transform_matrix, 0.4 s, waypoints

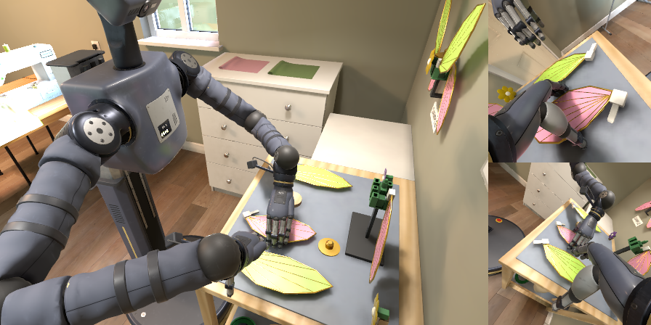R 412 -272 924, 1 2 -100, 10 99 2, 96, tips 15 -15 122, 21 107 124, 4 108 124, -13 109 121, -28 107 101. L 451 -54 819, 1 -1 -100, -2 100 -1, 96, tips 15 15 122, 21 -108 123, 4 -108 124, -12 -109 120, -28 -106 101. Base. Camera 539 -622 1500, -24 77 -60, 96 27 -4
right matrix: -0.994 0.105 0.010 0.412 0.105 0.994 0.020 -0.272 -0.007 0.021 -1.000 0.924; gripper: 0.096; thumb: 0.015 -0.015 0.122; index: 0.021 0.107 0.124; middle: 0.004 0.108 0.124; ring: -0.013 0.109 0.121; little: -0.028 0.107 0.101
left matrix: -1.000 -0.015 0.008 0.451 -0.015 1.000 -0.007 -0.054 -0.008 -0.007 -1.000 0.819; gripper: 0.096; thumb: 0.015 0.015 0.122; index: 0.021 -0.108 0.123; middle: 0.004 -0.108 0.124; ring: -0.012 -0.109 0.120; little: -0.028 -0.106 0.101
base: 0.000 0.000 0.000

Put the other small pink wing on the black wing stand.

right matrix: -0.993 0.116 0.009 0.412 0.116 0.993 0.022 -0.272 -0.007 0.023 -1.000 0.924; thumb: 0.015 -0.016 0.121; index: 0.021 0.108 0.123; little: -0.029 0.107 0.101
left matrix: -1.000 -0.016 0.000 0.451 -0.016 1.000 -0.016 -0.054 0.001 -0.016 -1.000 0.819; gripper: 0.082; thumb: 0.015 0.001 0.124; index: 0.021 -0.096 0.126; middle: 0.004 -0.094 0.125; ring: -0.012 -0.095 0.122; little: -0.027 -0.090 0.108
